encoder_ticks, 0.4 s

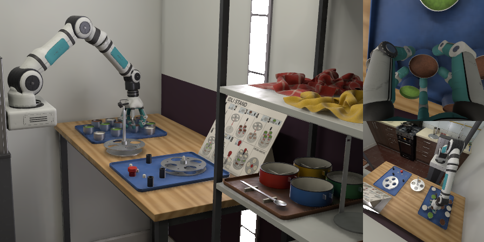R joints -18 45 89 -7 46 -39, 629 160 43, 1 -9 -100, 47 88 -8, 61, tips 0 -38 147, 38 -13 146, 23 32 146, -23 31 147, -37 -12 147. Torso joints 724. Base. Camera -348 -2233 707, 45 86 -24, 89 -46 2
1845,2564,3066,1965,2575,1605,61,0,-38,147,38,-13,146,23,32,146,-23,31,147,-37,-12,147,724,0,0,2048

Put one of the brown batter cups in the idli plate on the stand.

1844,2567,3067,1965,2569,1606,40,0,-35,146,31,-10,146,20,28,146,-21,29,146,-32,-11,147,724,0,0,2048
